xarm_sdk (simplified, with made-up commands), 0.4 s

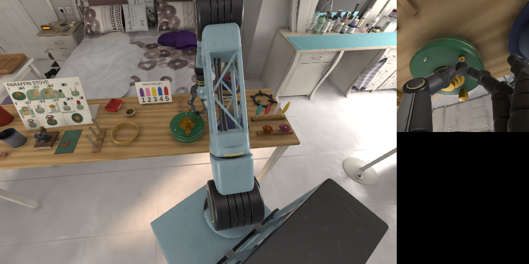R 616 -264 118, -16 21 -97, -89 -46 4, 18, tips 0 -24 175, 30 92 177, 0 17 177, -30 92 177. Base. Camera 2 160 871, 50 -35 -79, -57 -82 0
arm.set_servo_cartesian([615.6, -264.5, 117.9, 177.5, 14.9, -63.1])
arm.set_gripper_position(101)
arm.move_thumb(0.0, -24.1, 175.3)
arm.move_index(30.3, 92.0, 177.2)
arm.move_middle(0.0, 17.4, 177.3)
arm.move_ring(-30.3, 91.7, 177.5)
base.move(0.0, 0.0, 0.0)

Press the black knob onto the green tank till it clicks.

arm.set_servo_cartesian([614.9, -264.4, 102.9, 177.5, 14.9, -63.1])
arm.set_gripper_position(17)
arm.move_thumb(0.0, -8.2, 169.8)
arm.move_index(30.3, 94.1, 176.7)
arm.move_middle(0.0, -7.5, 166.1)
arm.move_ring(-30.3, 94.5, 176.6)
